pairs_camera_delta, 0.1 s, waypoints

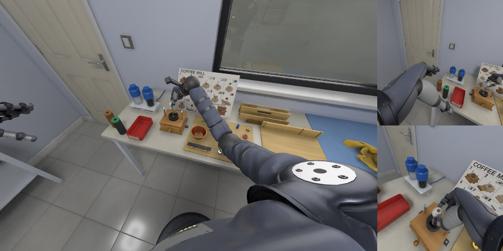R -98 -139 750, -42 65 63, -17 -74 65, 17, tips 16 24 125, 15 68 125, 6 44 67, -10 42 61, -21 40 55. L -470 -11 369, 53 2 85, 50 80 -33, 96, tips 15 12 123, 21 -106 124, 4 -106 125, -13 -107 122, -28 -104 102. Base. Head -24 49. Camera 672, 0 -66 -75

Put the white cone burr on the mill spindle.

R: position x=+0 y=+6 z=+7 rotation rx=+0.1 ry=+0.0 rz=+0.0 grip=-15 thumb thumb_x=+0 thumb_y=+4 thumb_z=-1 index index_x=+0 index_y=-4 index_z=-1 middle middle_x=+0 middle_y=+0 middle_z=-1 ring ring_x=+0 ring_y=+0 ring_z=+0 little little_x=+0 little_y=+0 little_z=-1 | L: position x=+0 y=+0 z=+0 | base forward=+0 left=+0 turn_left=+0.0 | head pan=+0.8 tilt=+0.0
